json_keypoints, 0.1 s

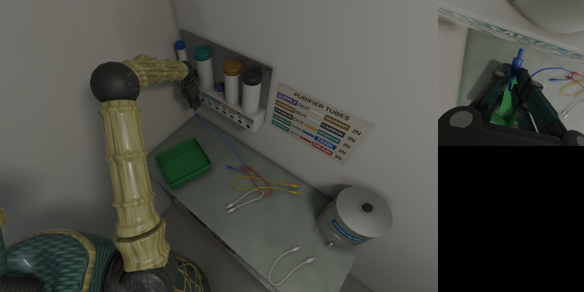R 883 -311 337, 6 -6 -100, -70 -72 1, 13. Base. Camera 18 -454 1174, 57 3 -82, -5 -100 -7
{"arm": {"points": [876.6, -303.6, 456.5, 894.9, -299.1, 336.9, 871.8, -322.8, 337.0]}, "base": [0.0, 0.0, 0.000]}

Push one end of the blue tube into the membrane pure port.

{"arm": {"points": [884.5, -312.1, 457.1, 898.8, -312.5, 337.6, 884.8, -326.8, 337.6]}}
